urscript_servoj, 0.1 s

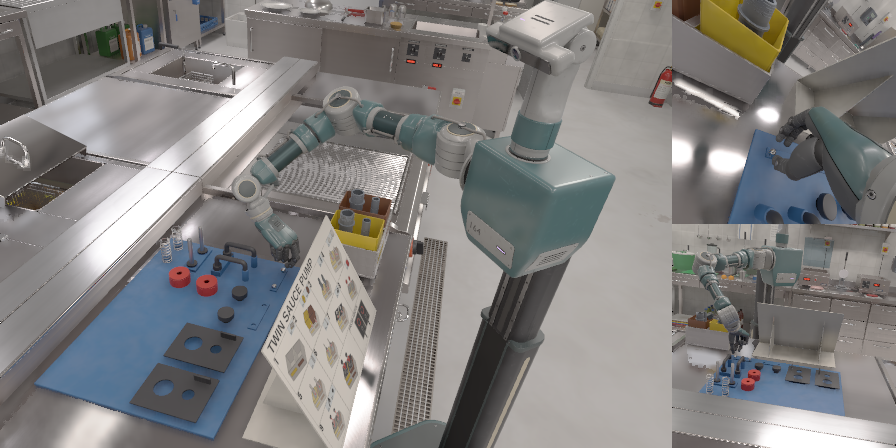R joints 81 74 -113 81 124 -80 -131, 370 -403 55, -1 -1 -100, -59 81 0, 21, tips 15 29 124, 24 64 125, 6 65 125, -10 40 66, -22 39 60. Torso joints 846. Base. Camera 753 562 892, -40 -72 -57, -90 43 8
servoj([1.4115, 1.2849, -1.9759, 1.4110, 2.1721, -1.4002, -2.2813])
rq_move(200)
set_thumb([0.015, 0.029, 0.124])
set_index([0.024, 0.064, 0.125])
set_middle([0.006, 0.065, 0.125])
set_ring([-0.010, 0.040, 0.066])
set_little([-0.022, 0.039, 0.060])
set_torso([0.846])
set_base([0.000, 0.000, 0.0000])

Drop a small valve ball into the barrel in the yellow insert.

servoj([1.4113, 1.2871, -1.9744, 1.4132, 2.1711, -1.3993, -2.2808])
rq_move(199)
set_thumb([0.015, 0.028, 0.124])
set_middle([0.006, 0.066, 0.125])
set_little([-0.021, 0.039, 0.060])
set_base([0.000, 0.000, 0.0001])
